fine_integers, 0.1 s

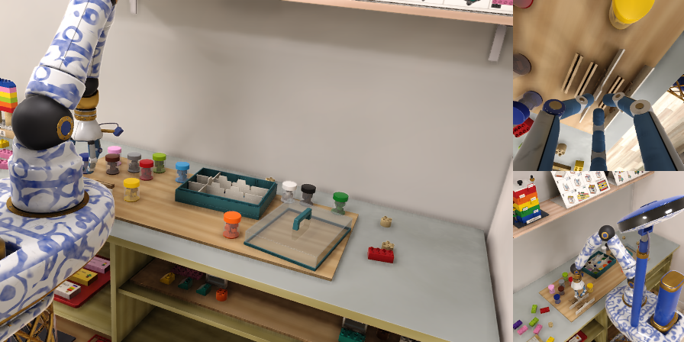R 402 191 90, 0 0 -100, -100 2 0, 16, tips 0 -16 147, 14 8 146, -14 8 147. Base. Camera -629 -697 625, 88 31 -36, 36 -93 10
40204,19128,8985,22030,-22366,-27,1622,0,-1647,14675,1383,795,14639,-1370,810,14672,0,0,0

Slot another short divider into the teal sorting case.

39983,19536,7860,22287,-22119,-173,1638,0,-1609,14691,1441,869,14719,-1392,834,14685,16,6,-1
